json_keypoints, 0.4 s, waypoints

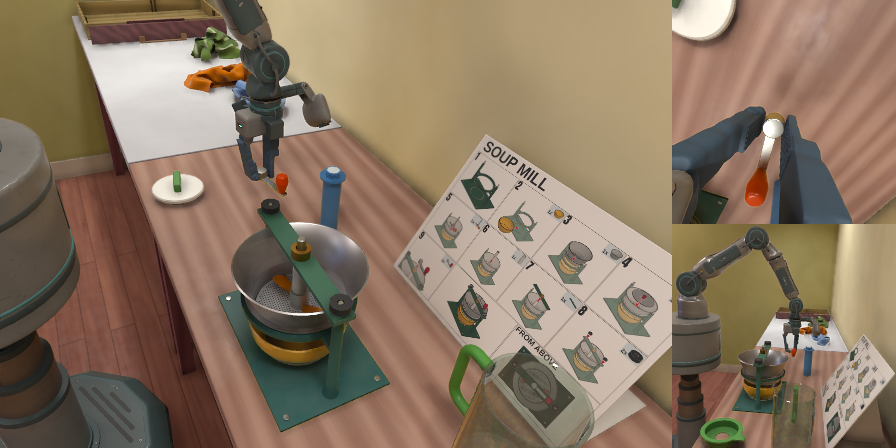R 539 -197 850, 0 0 -100, 97 -23 0, 25. Camera -125 -855 1413, 66 45 -60, 61 -79 8
{"arm": {"points": [538.2, -197.1, 970.5, 517.0, -192.0, 850.4, 560.4, -202.2, 850.6]}}

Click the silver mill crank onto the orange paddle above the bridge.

{"arm": {"points": [498.5, -268.4, 1100.6, 488.5, -266.4, 980.7, 508.0, -270.5, 980.6]}}
